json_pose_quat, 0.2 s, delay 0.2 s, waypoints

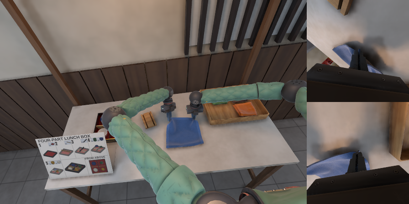R 771 116 866, -1 0 -100, 0 -100 0, 4. L 770 295 872, -47 0 -88, 57 -76 -31, 3. Base. Camera 46 353 1878, 67 4 -74, -6 -99 -10
{"right": {"position": [0.771, 0.116, 0.866], "rotation": [0.000, -1.000, -0.002, 0.004], "gripper": 0.004}, "left": {"position": [0.770, 0.295, 0.872], "rotation": [0.085, -0.910, -0.335, 0.229], "gripper": 0.003}, "base": [0.000, 0.000, 0.000]}

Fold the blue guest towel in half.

{"right": {"position": [0.808, 0.116, 0.826], "rotation": [-0.001, -1.000, 0.000, 0.003], "gripper": 0.001}, "left": {"position": [0.806, 0.296, 0.831], "rotation": [0.080, -0.911, -0.336, 0.227], "gripper": 0.000}, "base": [0.000, -0.001, 0.000]}
